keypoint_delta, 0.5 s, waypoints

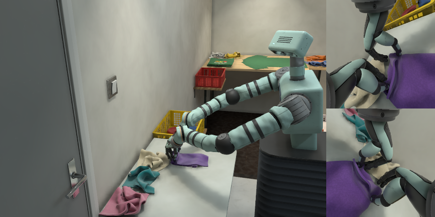R 33 856 1549, 4 100 1, -98 4 -17, 31, tips 13 17 104, 18 60 105, 3 61 105. L 18 860 1481, 3 100 -2, 72 -3 -69, 1, tips 14 -25 105, 18 -39 105, 3 -37 105. Base. Camera 997, -1 36 93, 100 3 0

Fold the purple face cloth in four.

R504487504495501500504500502t500500500i500500500m500499500 L500500500497501503503501497t502477492i497514493m501506496 B500500500
